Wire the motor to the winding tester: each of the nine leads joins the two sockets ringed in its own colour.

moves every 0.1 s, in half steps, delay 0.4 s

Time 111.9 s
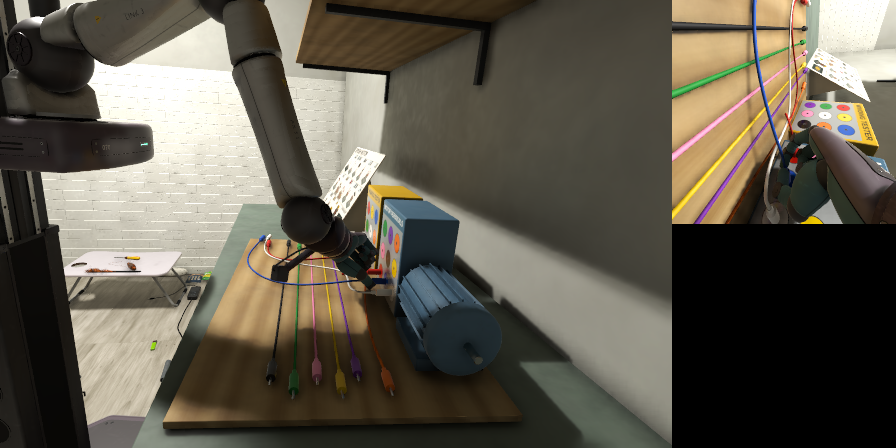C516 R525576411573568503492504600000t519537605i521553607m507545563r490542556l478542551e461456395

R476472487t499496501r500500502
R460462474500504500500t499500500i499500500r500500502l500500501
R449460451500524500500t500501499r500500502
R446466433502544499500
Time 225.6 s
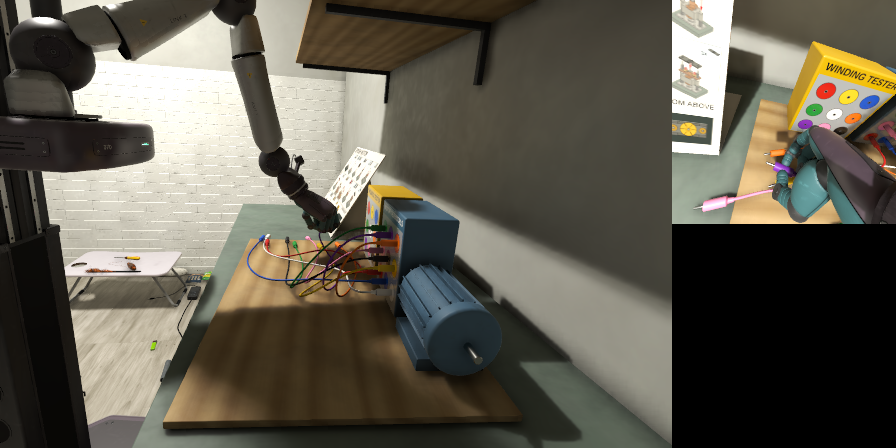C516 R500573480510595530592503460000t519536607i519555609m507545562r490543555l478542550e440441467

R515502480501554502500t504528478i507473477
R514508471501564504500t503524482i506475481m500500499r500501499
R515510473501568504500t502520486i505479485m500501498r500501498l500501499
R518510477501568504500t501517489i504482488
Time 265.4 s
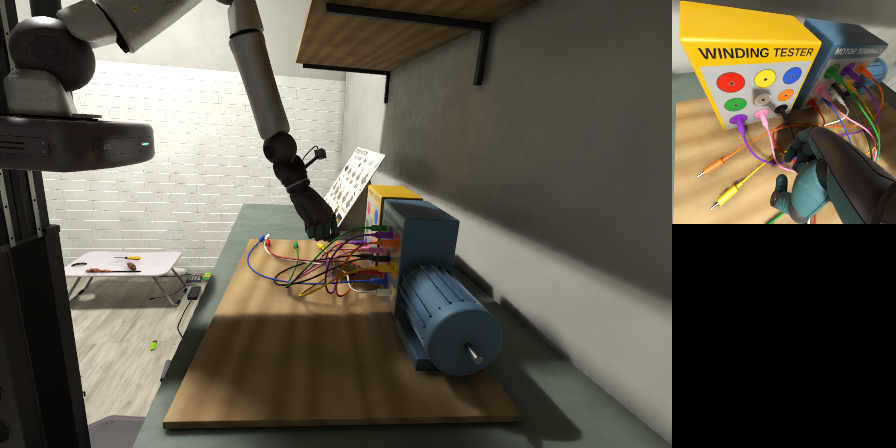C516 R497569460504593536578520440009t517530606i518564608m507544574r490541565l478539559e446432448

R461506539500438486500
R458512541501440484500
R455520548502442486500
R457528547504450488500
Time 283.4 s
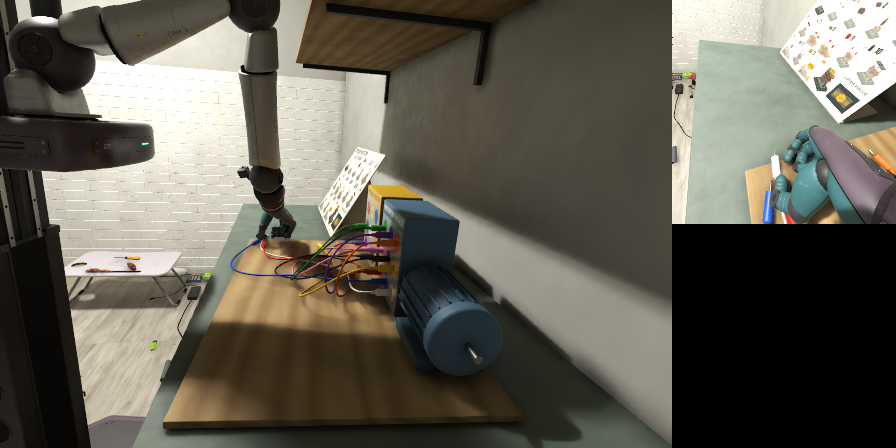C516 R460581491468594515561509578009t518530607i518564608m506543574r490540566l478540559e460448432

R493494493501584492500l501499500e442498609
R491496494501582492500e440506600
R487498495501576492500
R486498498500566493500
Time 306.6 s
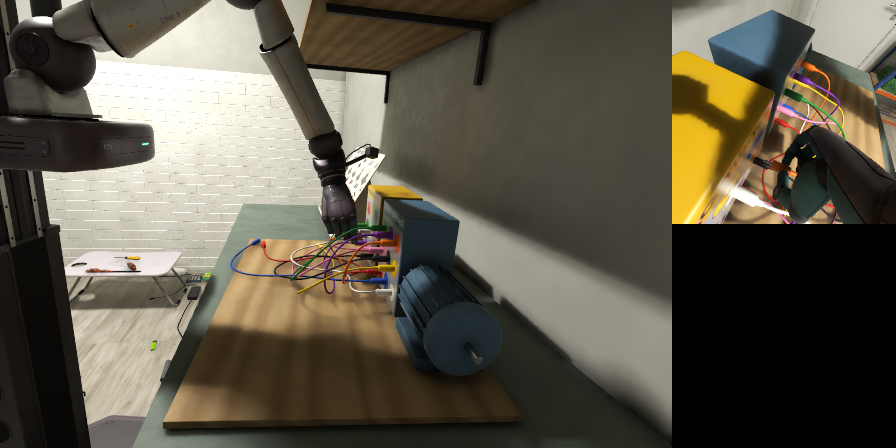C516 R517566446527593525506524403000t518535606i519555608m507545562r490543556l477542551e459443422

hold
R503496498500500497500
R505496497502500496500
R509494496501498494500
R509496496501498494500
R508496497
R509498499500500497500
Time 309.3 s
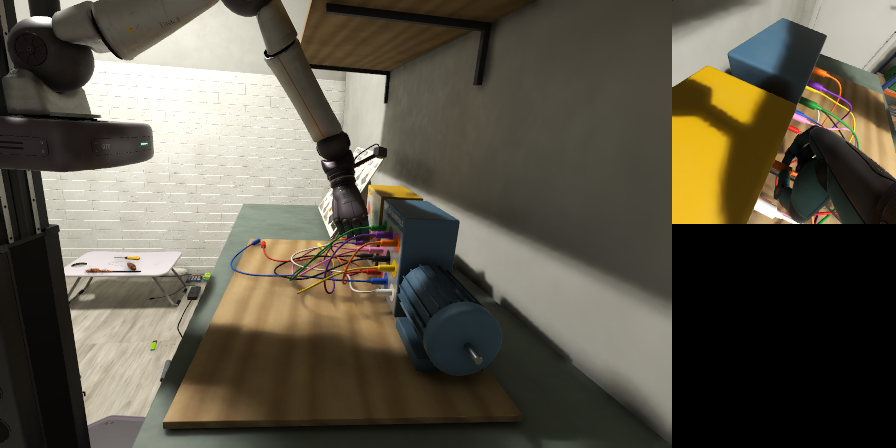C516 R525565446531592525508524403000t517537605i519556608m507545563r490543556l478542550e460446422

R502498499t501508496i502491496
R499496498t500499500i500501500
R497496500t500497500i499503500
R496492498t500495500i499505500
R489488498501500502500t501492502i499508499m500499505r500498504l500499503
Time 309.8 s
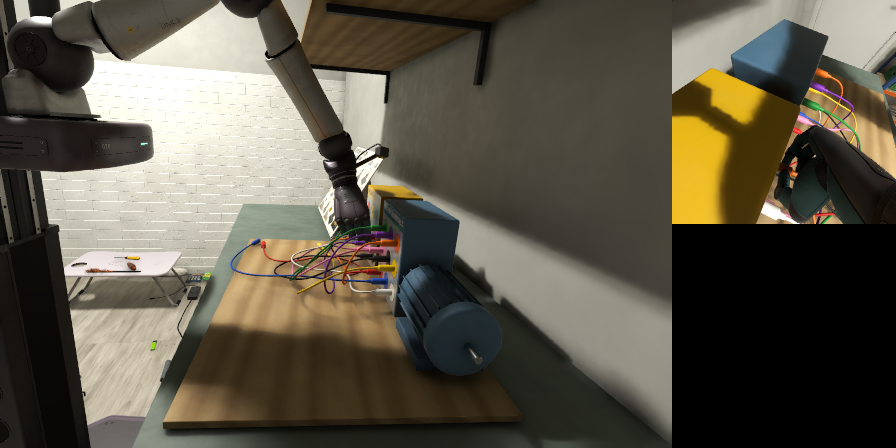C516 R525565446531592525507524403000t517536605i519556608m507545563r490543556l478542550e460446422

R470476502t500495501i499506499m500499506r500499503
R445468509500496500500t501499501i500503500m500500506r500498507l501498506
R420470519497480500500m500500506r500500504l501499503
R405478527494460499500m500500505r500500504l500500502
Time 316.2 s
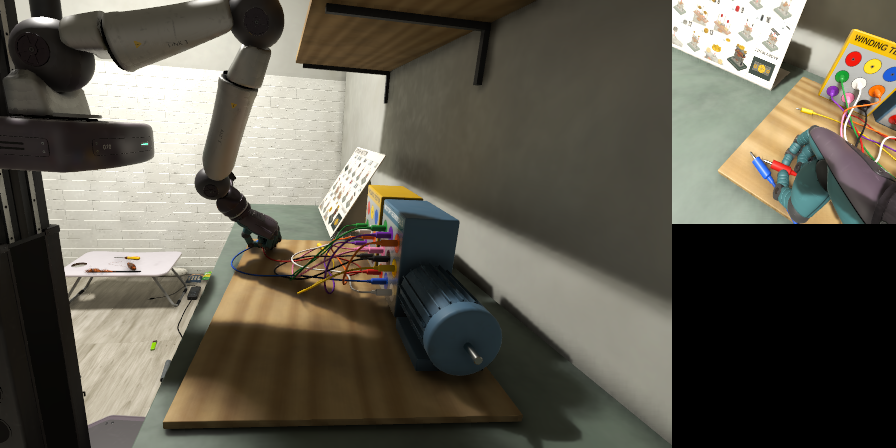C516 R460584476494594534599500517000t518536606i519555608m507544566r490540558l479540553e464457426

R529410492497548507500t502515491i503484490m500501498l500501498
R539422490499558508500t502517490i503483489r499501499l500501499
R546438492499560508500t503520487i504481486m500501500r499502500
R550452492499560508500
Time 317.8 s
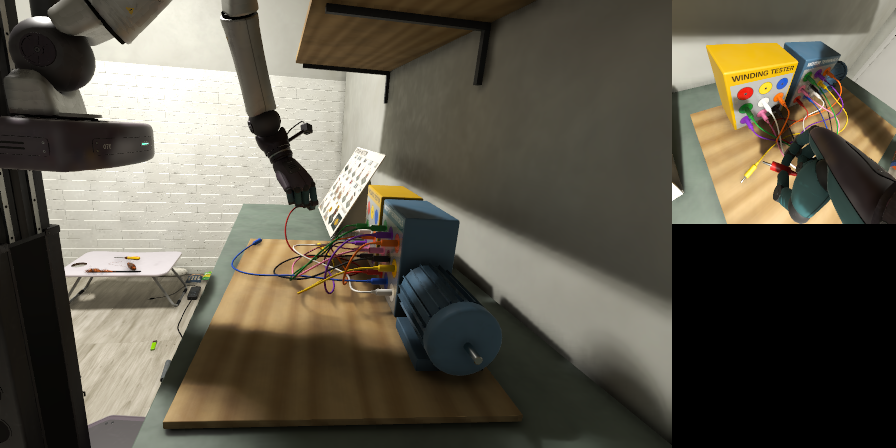C516 R490553471518594530551518416000t517535606i519555609m507545563r490544556l477542551e448427433

R591502495507544503500t504527481i506475480
R575506496t505529478i507473477
R547504497502510499500t505530476i507472475
R520500498
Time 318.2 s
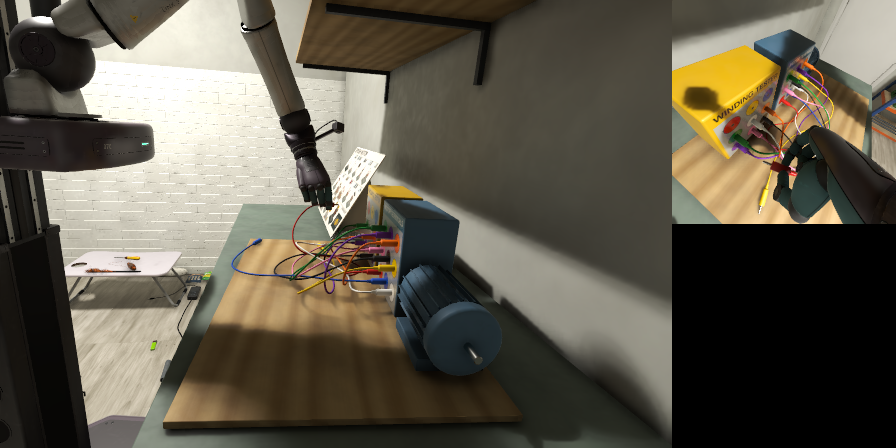C516 R505552470525593526517522404000t517535606i519555608m507545563r490543556l477542551e453434432

Rt504526480i506474478r500501499
Rt504523484i506477482m500501498r500501498l500500499
Rt503519488i504480486l500501498
Rt502515491i503484490l500500499
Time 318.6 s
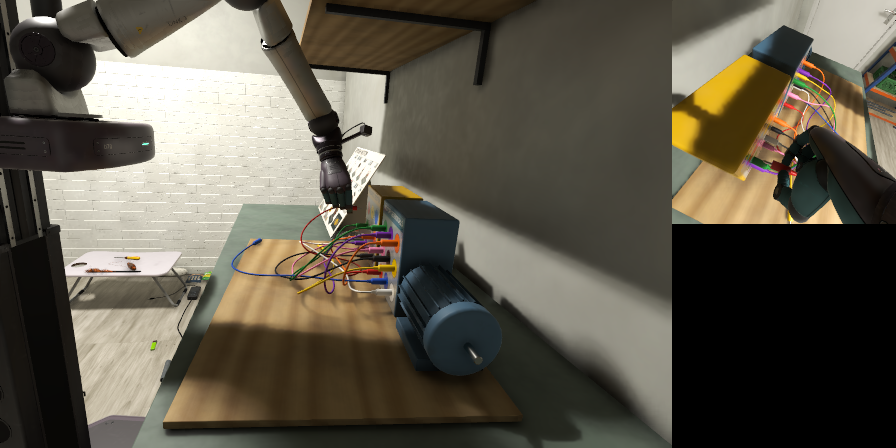C516 R516553470527593525506524403000t517536606i519556609m507545563r490543556l477542551e457441432

R499498498m500499500l501500500
hold
Rm500499501r500500501l501499501
hold
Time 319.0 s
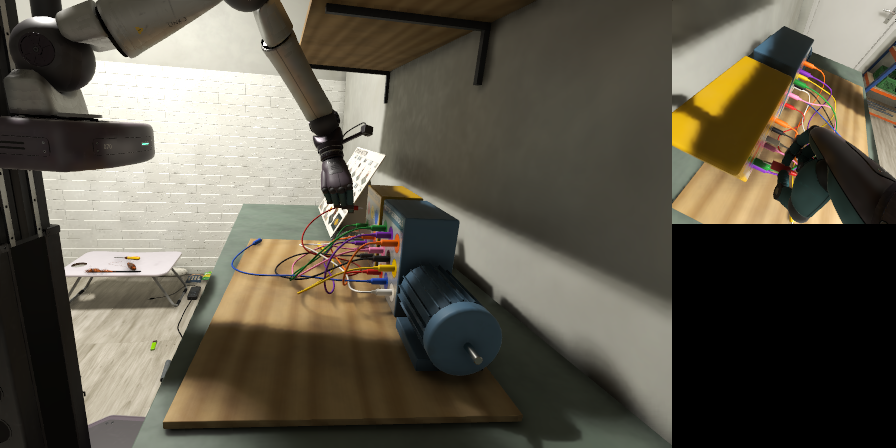C516 R516553470527593525506524403000t517536607i519555609m507546561r490544554l477543549e457441432

hold
hold
hold
R503498498500510497500
R510496498501518494500
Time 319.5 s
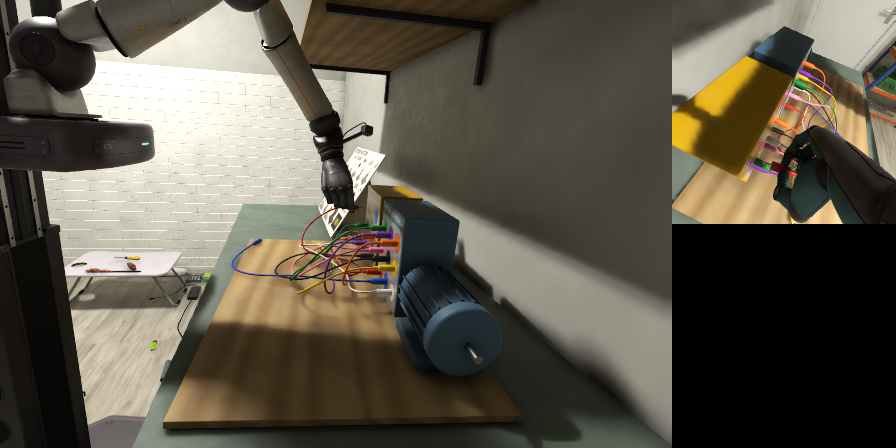C516 R516553470527593525506524403000t517535607i519555609m507545562r490544555l478542550e457441432

R513496498501516494500
R510498498
R509498499
R509498499
R509498499
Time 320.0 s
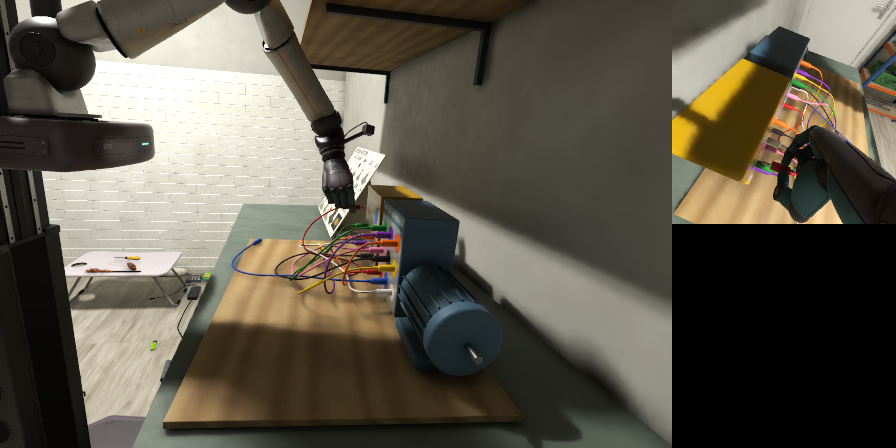C516 R518553470531592523499524403000t517535607i519555609m507545562r490544555l478542550e457442433

R509498499
R506498498
hold
Rt504519488i504482487m500500501
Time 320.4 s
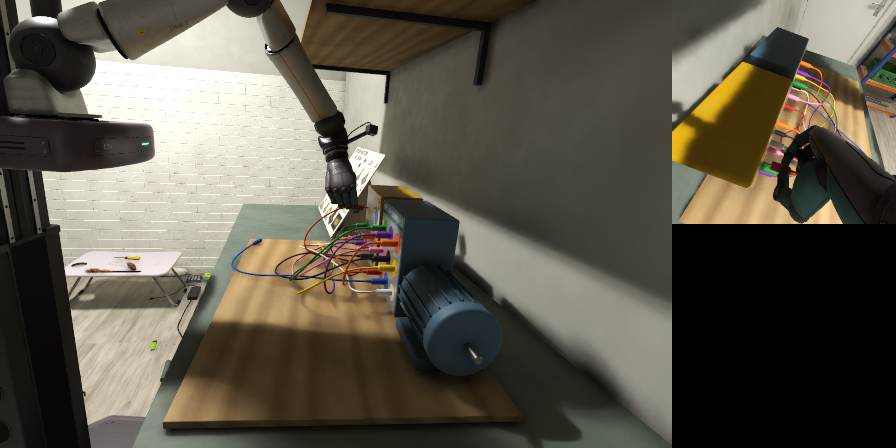C516 R520553470532592523499524403000t517536607i519555609m507545562r490544555l478542550e458443433

Rt504522486i504479485r500500501
Rt505524483i505477482
Rt505527480i506475479
R503498498t506529477i507473476
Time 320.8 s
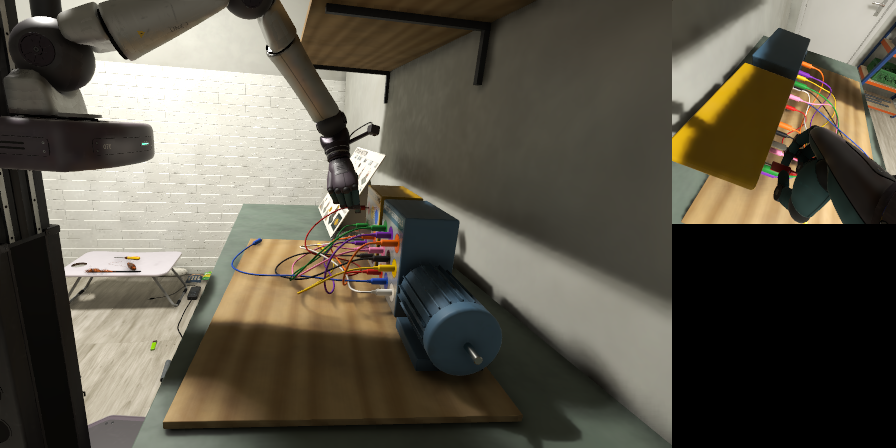C516 R520553470532592523499524403000t517536607i519555609m507545562r490544555l478542550e458444434

R509498499t506530476i507472475
R513498498
R518498497
R518498497
R520498498
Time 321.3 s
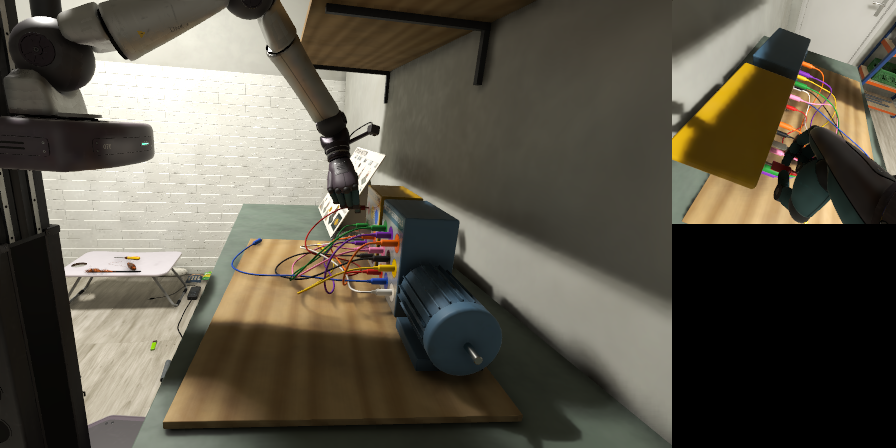C516 R521553470532592523499524403000t517536606i519556609m507545563r490544556l478542550e458444434

R520498498
hold
Rt508527478
hold
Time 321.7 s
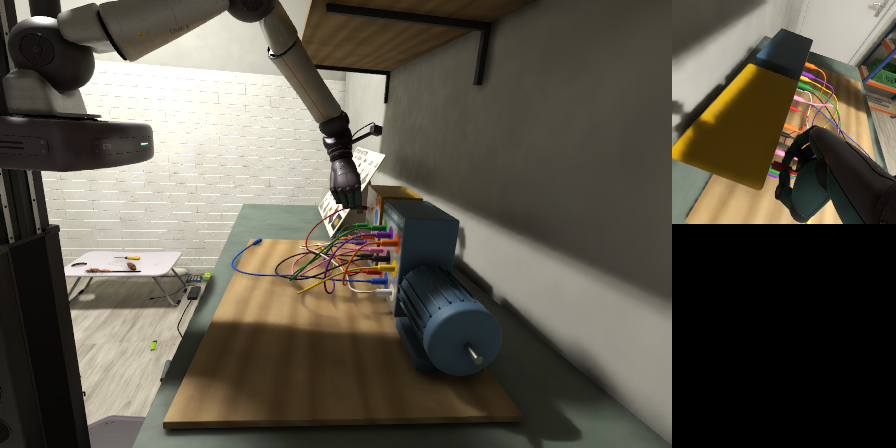C516 R522553470531592523498524403000t515537606i518557609m507545563r490544556l478542550e458445434

hold
R506498498t505521486i505477484
R500498497t502507497i502492497
R499500498t500499500i500501500
R494500499t500497500i499503500
R486502498t500495499i499506499
R475502496t502493501i499507499m500499505r500500503l500500503
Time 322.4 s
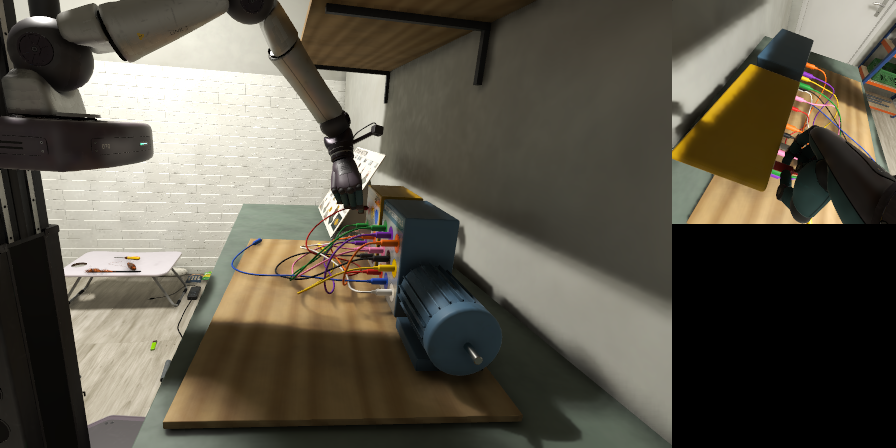C516 R523553470532592522498524403000t514537606i519557609m507545563r490544556l478542550e458445434

R469502495t503494501i499505499m500499506r500498506l500499503
R471500496t503499501i500501500m500500506r500497507l501498506
R481500497i500499500m499500506r500499504l501499503
Rm499500505r500500502l501499505
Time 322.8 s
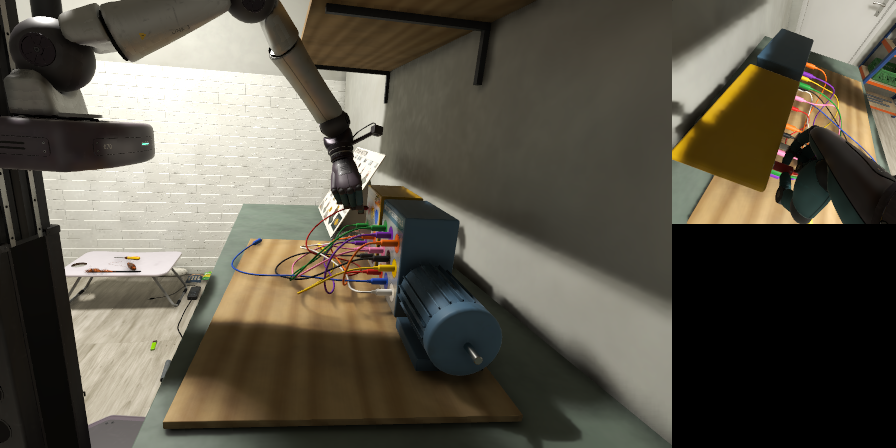C516 R521554470532592523498524403007t514532606i518562608m507545563r490543557l478542551e458444434

Rm500499504r500500502
Rm500500502r500499503l501499503
Rm500500502l500500501
Rm500500501l500500501
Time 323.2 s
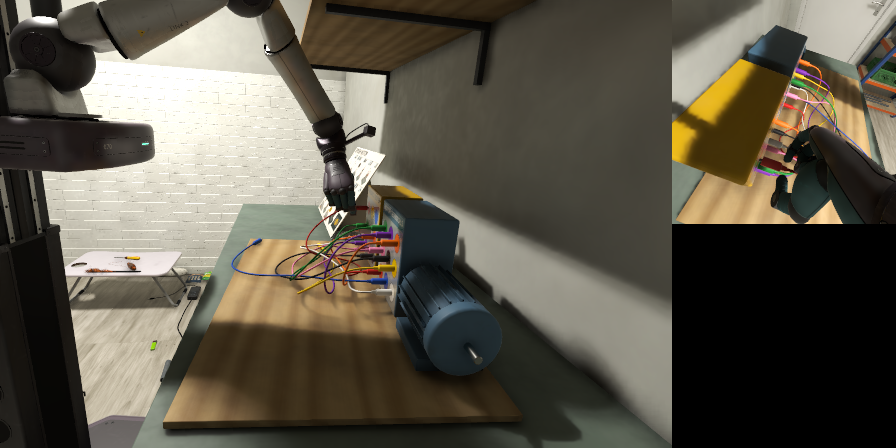C516 R518554470532592523499524403009t517530607i518564608m506544571r490541563l478540556e457443434

hold
hold
Rt500505500i501495500
hold
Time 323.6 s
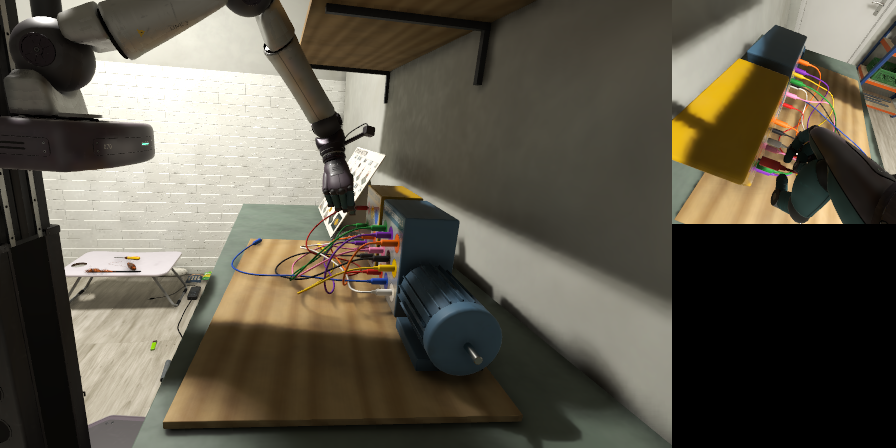C516 R518554470532592523499524403008t517531607i518564608m506543574r490540566l479539559e457443433

Ri500494500
Ri500494500
Ri500495500
Rt500496500i501494500
Rt500499499i500498499
Rt501503498i501496497m500500498r500500498l500500498
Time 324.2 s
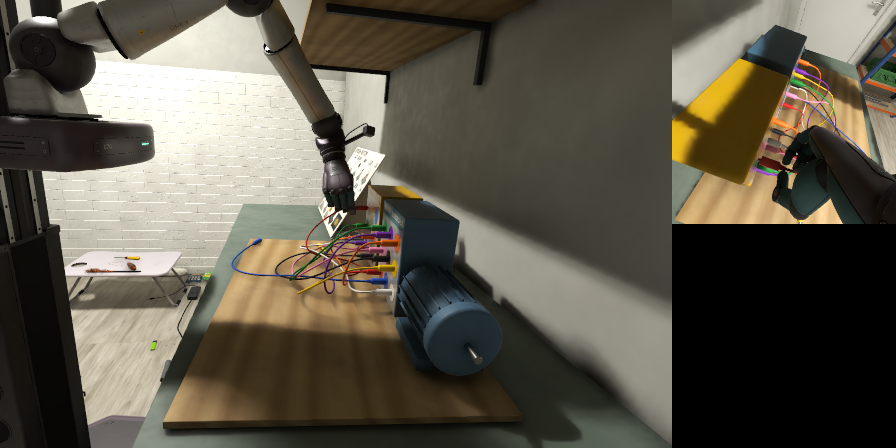C516 R518554470532592523499524403000t517536607i518557608m506543574r490540566l479539560e457443433

Rt501507496i501494495m500500497r500500497l501500497
Rt501508497i502493496m500500497
R500498497m500500497r500500497l501501497
R506498498m500500497r500500497
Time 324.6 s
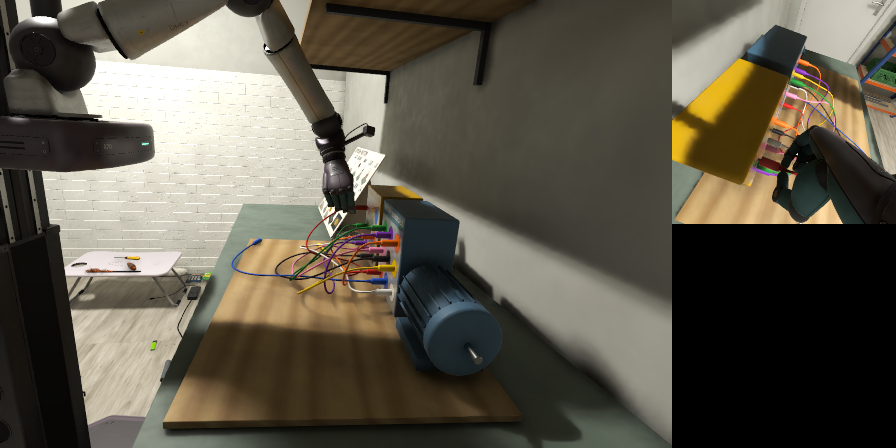C516 R518554470532592523499524403000t517535606i519553608m506543574r490540566l478539559e457443433

R512496499t501507497i500493496m500500497l500500498
R517496500m500500497r500500497l500500498
R517496500500498500500m500500497l500500498
R516496499
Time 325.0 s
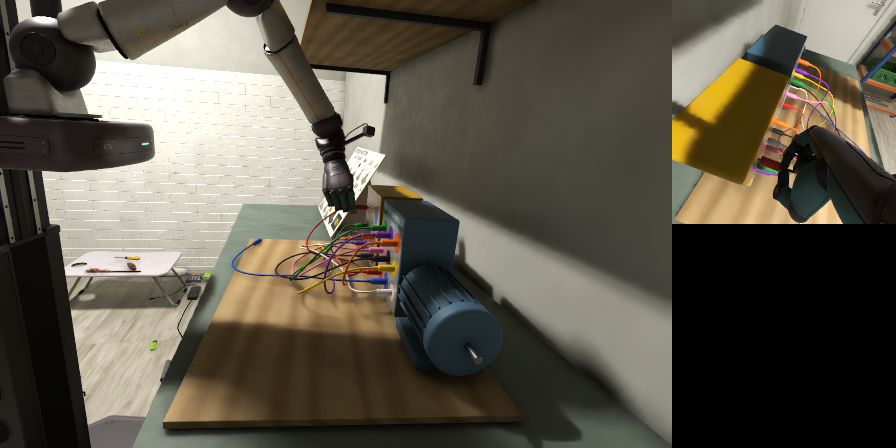C516 R518554470532592523499524403000t518537605i521553607m506544570r490540562l479540556e457443433

Rm500500497r500501497l500501498
hold
hold
R506496498m500501498r499501499l500501499
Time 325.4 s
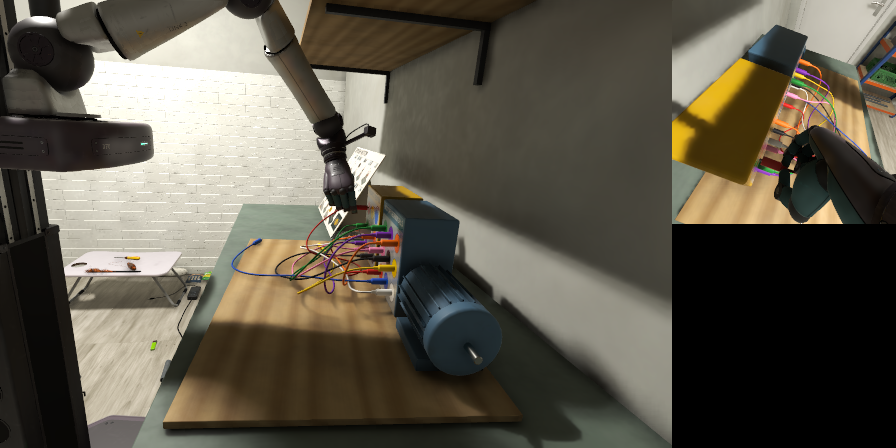C516 R518554470531592523499524403000t517537605i520553607m507544566r490540559l479540553e458444434

R496496498
R495496496
Rm500501500r500502499
R505496497
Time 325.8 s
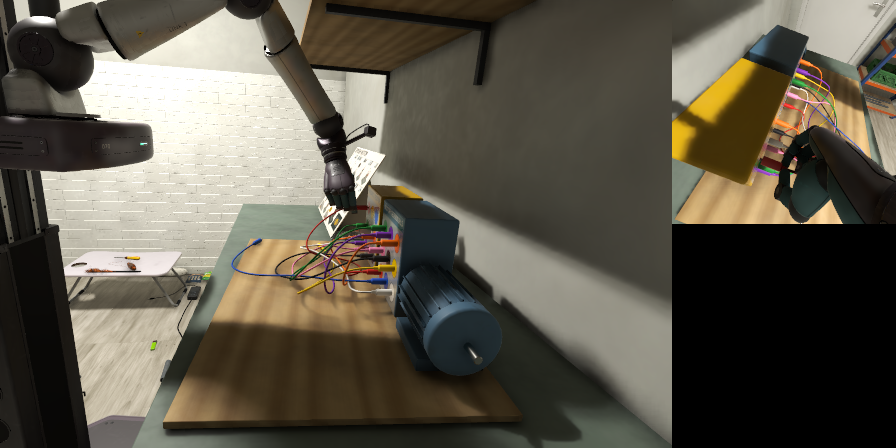C516 R518554470531592523499524403000t517537605i520553607m507544564r490541557l478541552e458444434

R512496496
R515496497
R518496497
hold
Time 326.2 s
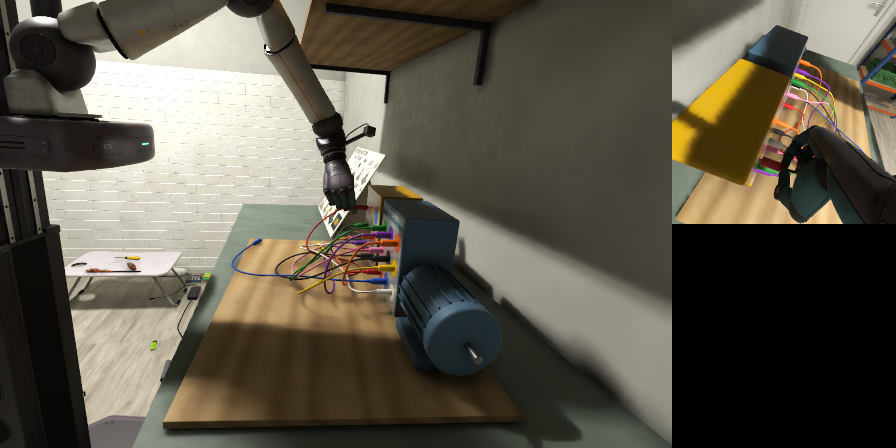C516 R518554470531592523499524403000t517537605i520553607m506545563r490543556l478542551e458443433

R516496499
hold
hold
hold
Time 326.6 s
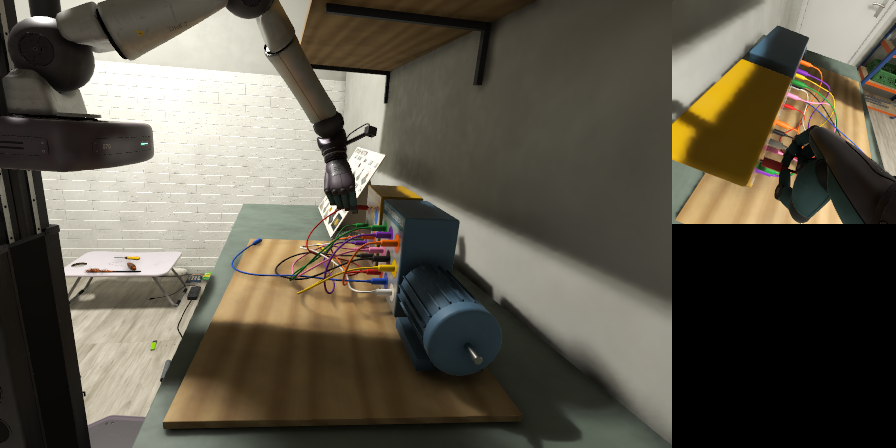C516 R519554470531592523499524403000t516537605i520553607m506545563r490543556l478542551e458444433

R503498498
R499498498t502504498i500495497m500499501r500499501l500499501
R497498500t502499500i500503499m500499505r500498503
R496496498t501494501i498509500m500497508r500496507l501497505
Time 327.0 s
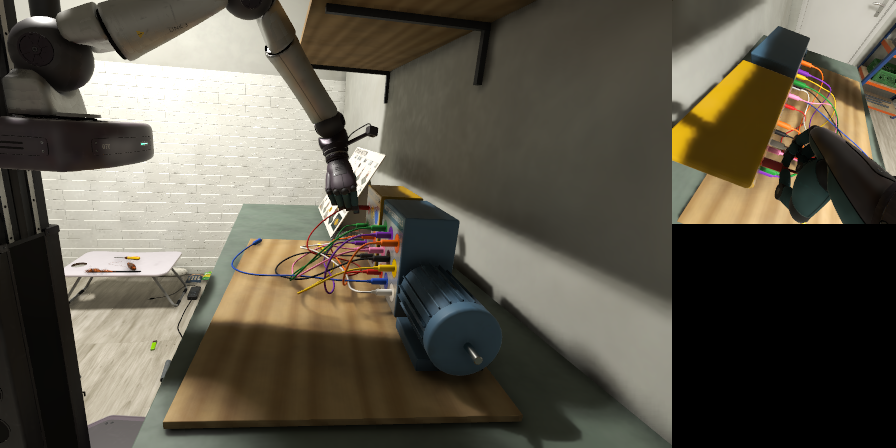C516 R519554470531592523499524403000t516537605i520553607m506545563r490543556l478542551e458444433

R494492499t501493502i498511501m500499509r500498506l501498505
R489486498t501493502i499509501
R473478499498496501500t500497501i499504500m500501504r500500502l500500502
R457472501498488501500i500501500r500500502l500500502
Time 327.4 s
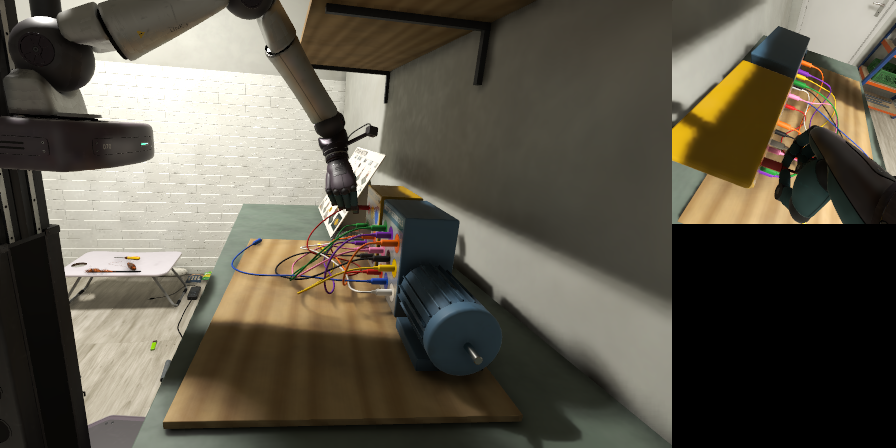C516 R519554470532592523499524403000t517536605i519556607m507544567r490541559l478540553e458444433

R446478503497470500500r500500502
R446490506494454499500r500500502l501500502
R452504509493442497500r500500502
R458512510493438497500
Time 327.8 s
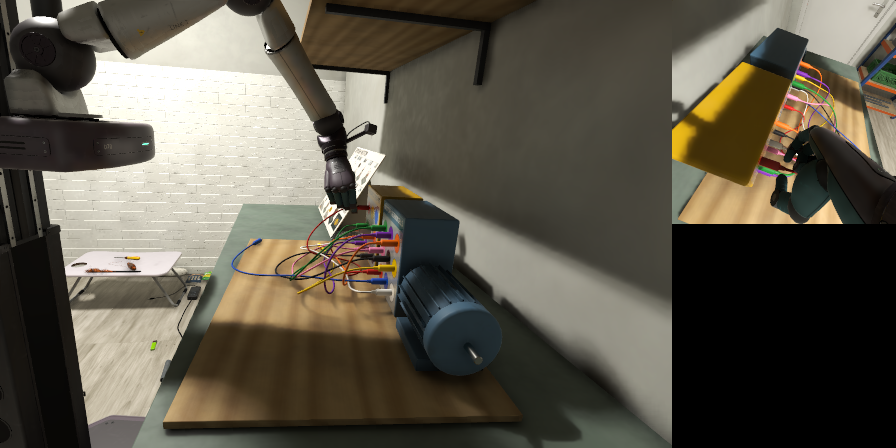C516 R517552470531592523500524403009t517530607i518564608m507543574r490540563l478539557e456440433

R464516511493438497500l500500501
R468516510495438496500
R472518509494438495500e488486504
R474520508495438493500
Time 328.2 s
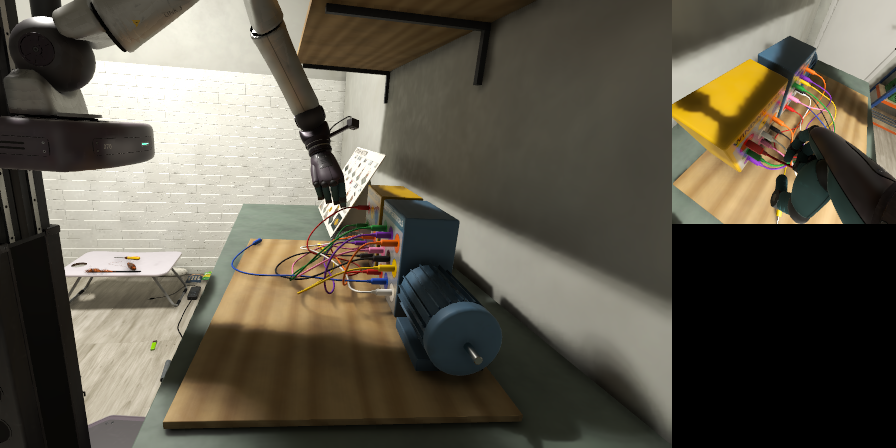C516 R507551472524593528532520407010t517530607i518565608m507544574r490540566l479539559e452433431

R476520507495438493500
R477520509497438495500
R479522508498438494500
R479524508498438494500
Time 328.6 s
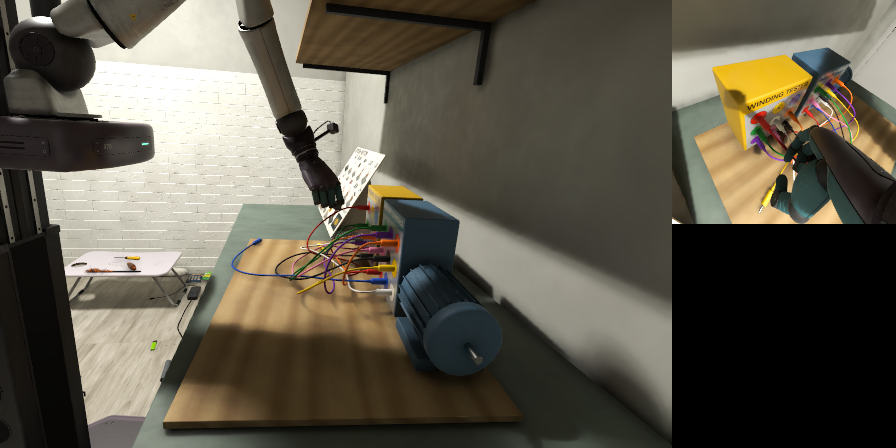C516 R502554474515594532562516423010t517530607i518565608m507544574r490540566l479539560e450431431

R480526507499440491500
R481526508499438491500
R482528510501438492500
R486530508501438492500
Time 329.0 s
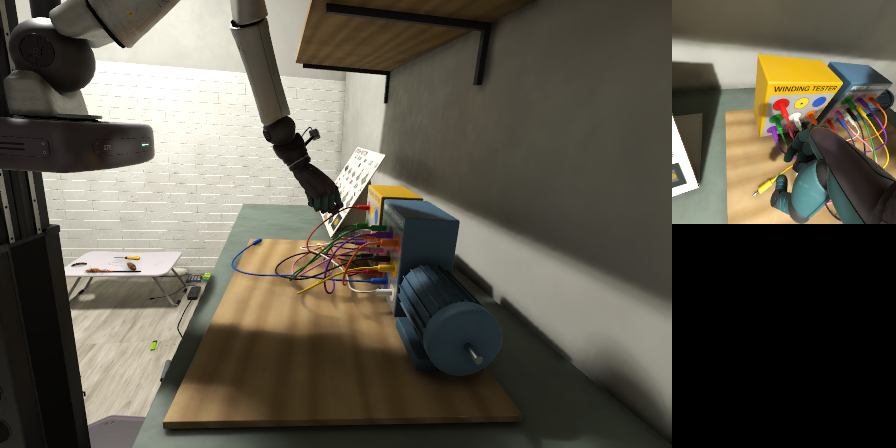C516 R498558476505594534589511456010t517530607i518565608m507544574r490540566l479539560e451431429

R487532506501438492500
R492536506501438492500
R499544506504438492500
R508548501504442492500
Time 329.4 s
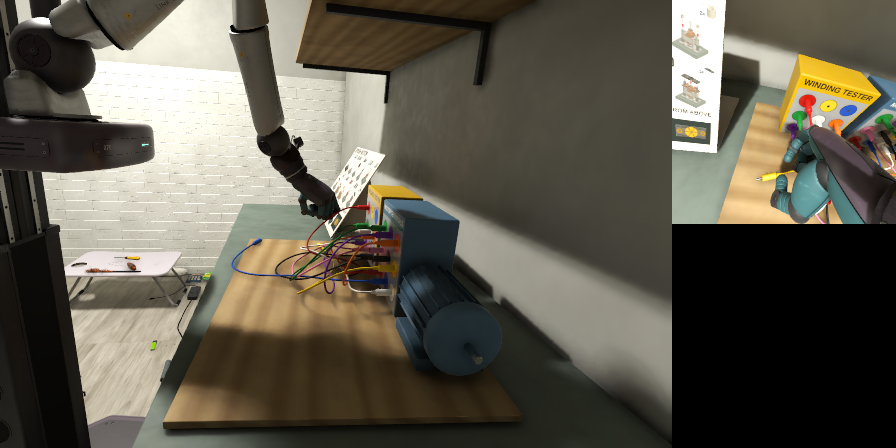C516 R495563478498594534599507487010t517530607i518565608m507544574r490540566l479539560e455436421

R517546496504458495500
R521536492
R516522491
R507510495502498499500
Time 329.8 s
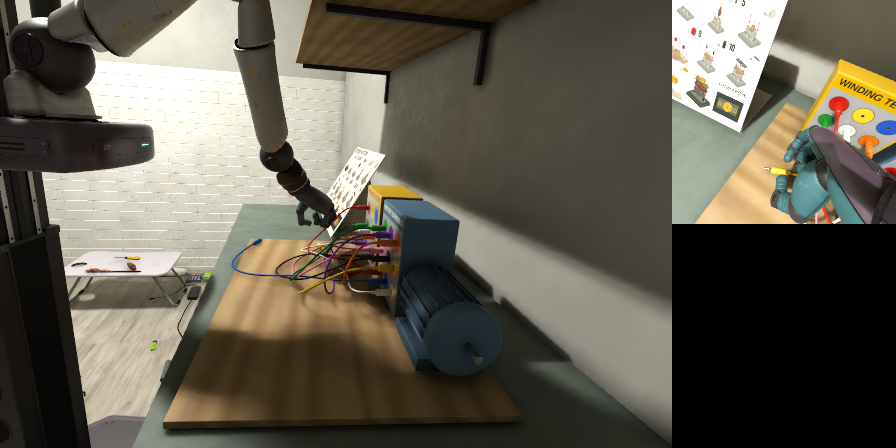C516 R494572479488594532596502529010t517530607i518565608m507544574r490540566l479539560e461449407

R500502497
hold
hold
hold
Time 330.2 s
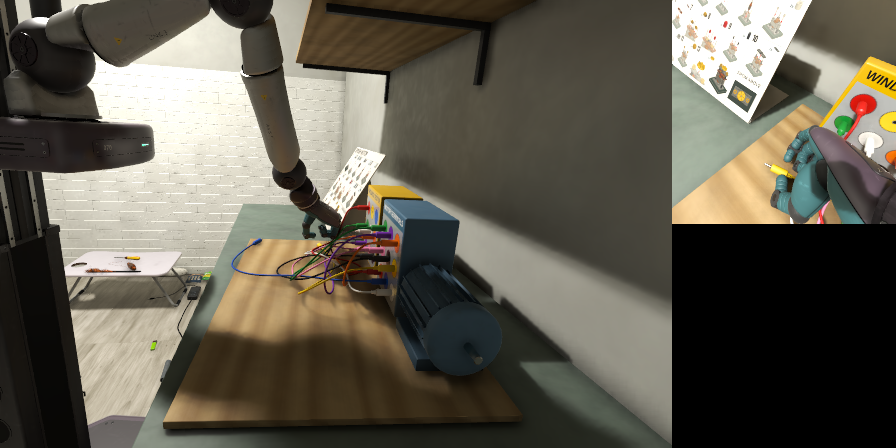C516 R497577478486594531592501539010t517530607i518565608m507544574r490540566l479539560e463456402

Rl501500500
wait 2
R503512500500506500500
R508526501500508500500
R508536501500508500500
R503538500
R499530498
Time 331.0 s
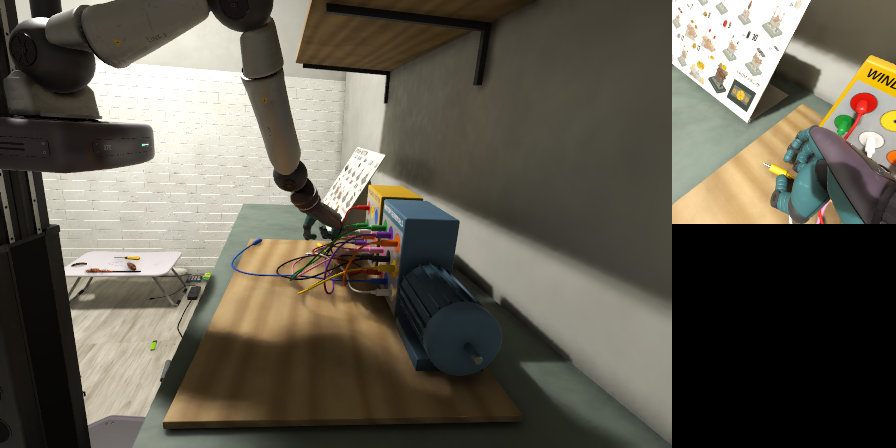C516 R497577478487594531592500539010t517530607i518565608m507544574r490540566l479539560e463457402

R496522498
hold
R496506501l499500500
hold
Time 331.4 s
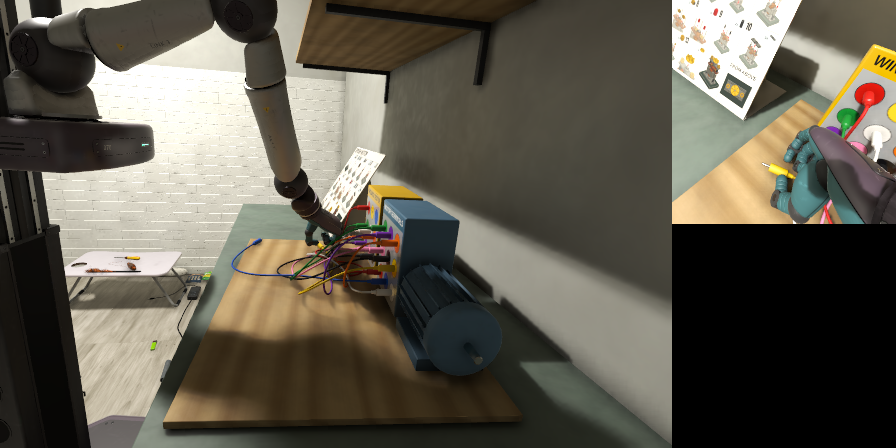C516 R499582478488594531594500535010t517530607i518565608m507544574r490540566l479539560e464462404

hold
Rl500501500
hold
hold
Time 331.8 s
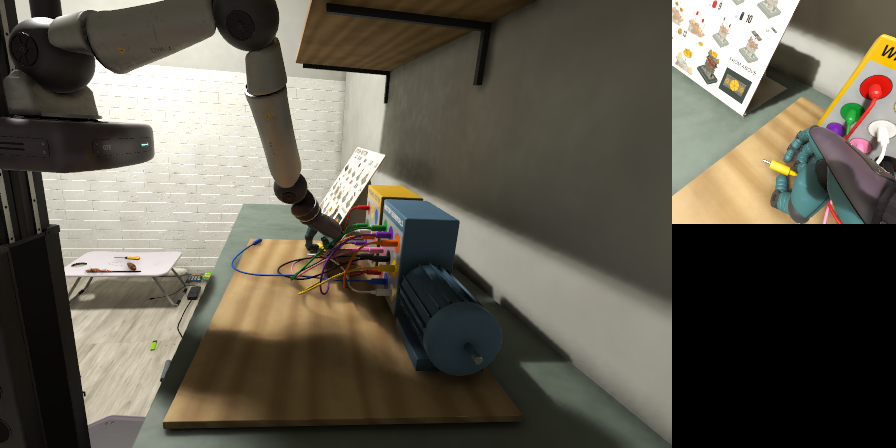C516 R499584478489594531594500535010t517530607i518565608m507544574r490540566l479539560e465463404

hold
Rl501500500
Rt500505500i500495500l500499500
Rl500499500
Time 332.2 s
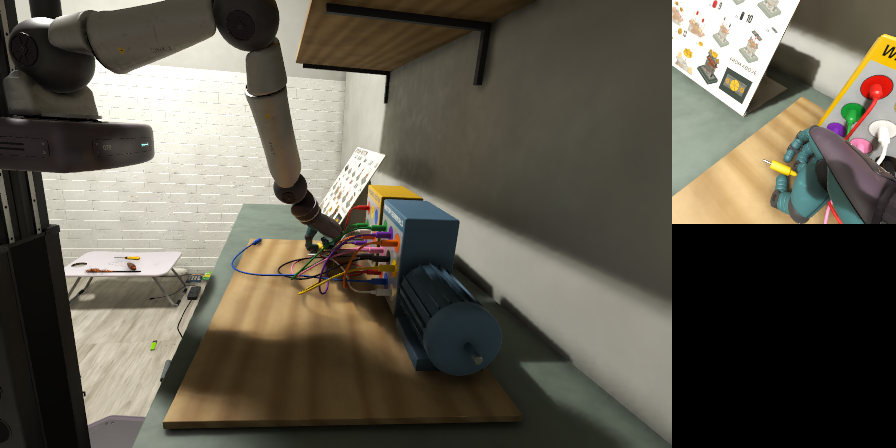C516 R499584478489594531594500535010t517530607i518565608m507544574r490540566l478540560e465463404

Ri500495500
Ri501495500
Ri501495500
Rt500498500i500499500
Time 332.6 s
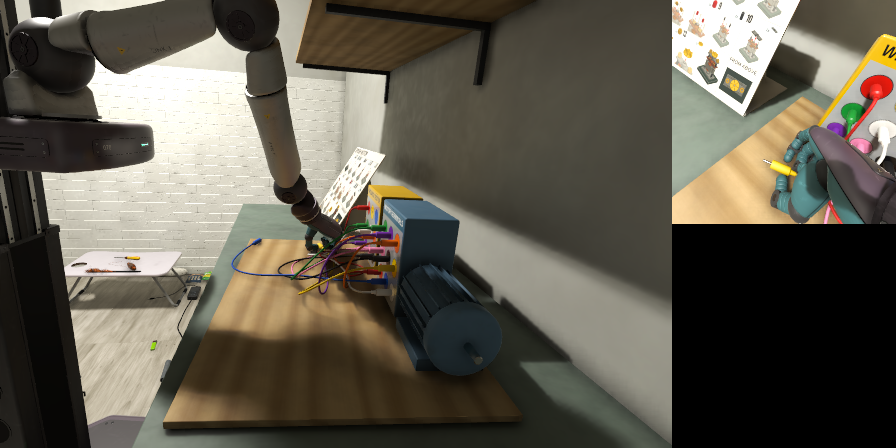C516 R499584478489594531594500535006t517532607i518562608m507544574r490540566l479539560e465463404

Rt501510494i502488493m500500499r500500498l500500498
Rt503522486i505479484m500500497r500500497l501500497
R496502498t505529478i507474477
Ri507475479m500500497r500500497l501501497
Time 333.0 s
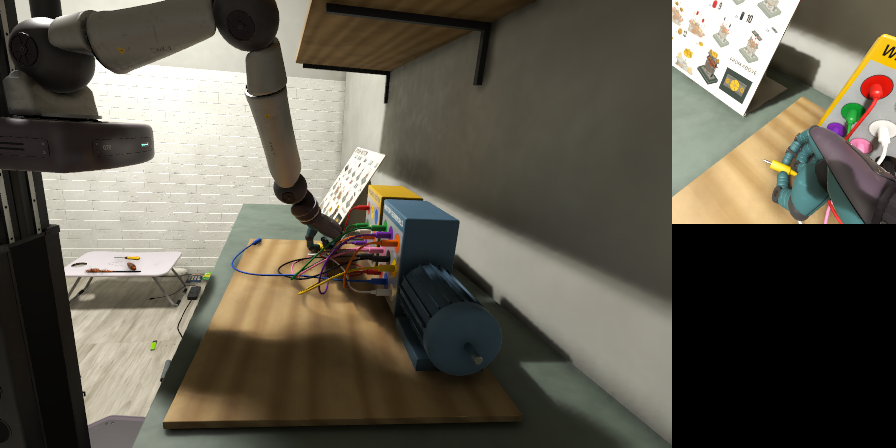C516 R499584478489594531594500535002t517534607i519558609m507544574r490540566l479539560e465463404

Rm500500497r500500497
Rt504527481i506474480m500500497l500500498
Rt504527480m500500497r500500497l500500498
hold
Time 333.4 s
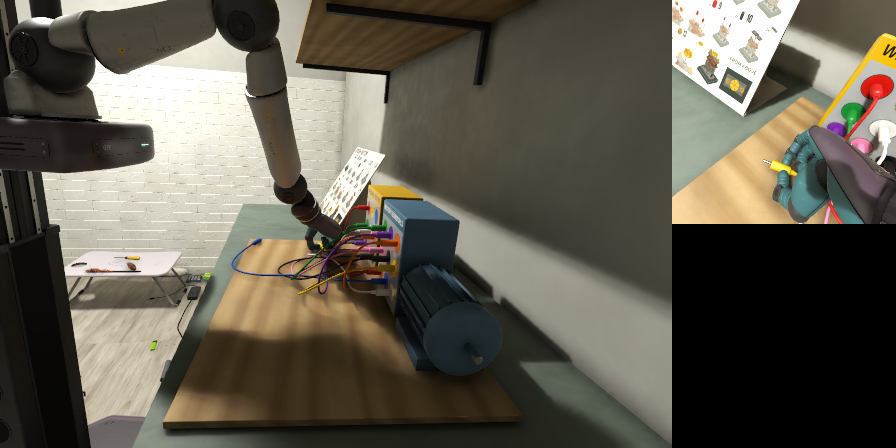C516 R499584478489594531594500535000t518536605i519556607m507544571r490540563l479539557e465463404

R496498498t505528479i507473478m500500497r500501497l500501498
R496492498
R496474498m500500497r500501498l500501498
R496448498501502502500
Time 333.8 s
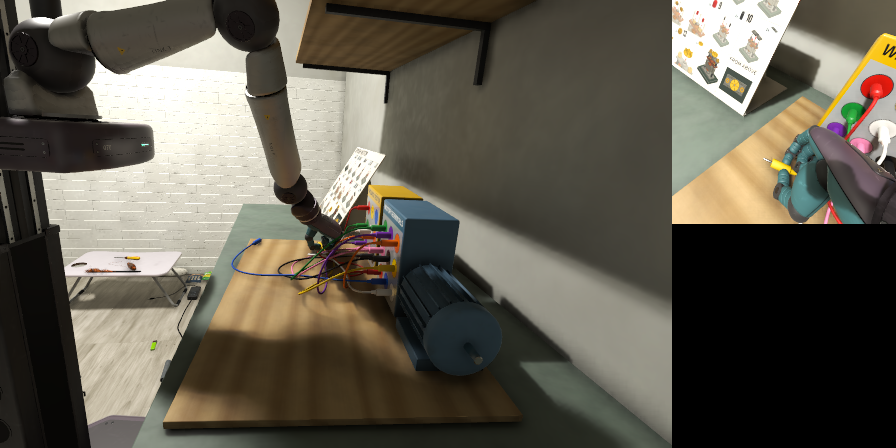C516 R499584478489594531594500535000t518537605i519556607m507544568r490540560l479540554e465463404

R496422498501516502500t504525482i506475481m500501497r500501498l500501498e480420516
R494410495499536506500t503521486i505478485r500501497l500501498e471392552
R493410493499554508500t502517489i504481488m500501497e461380583
R494418492497564509500t502517490i504482489m500501498r499501499e452384602
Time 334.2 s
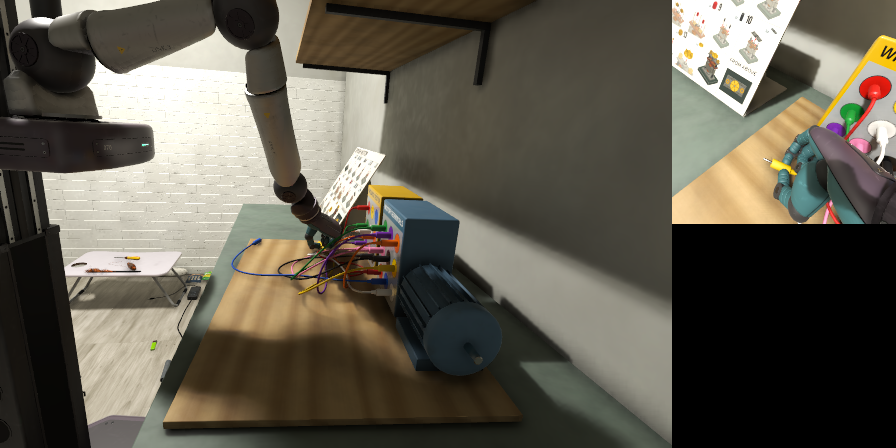C516 R498581478488594532594500535000t518537605i519556607m507544564r490541558l479541552e464459404

R496426491497568509500t503520487i505480486m500501499r499502500
R496434488497568509500t503523485i505477484m500500501
R497438485499568508500t504525482i506475481
R497440485500568510500t505527479i507474478
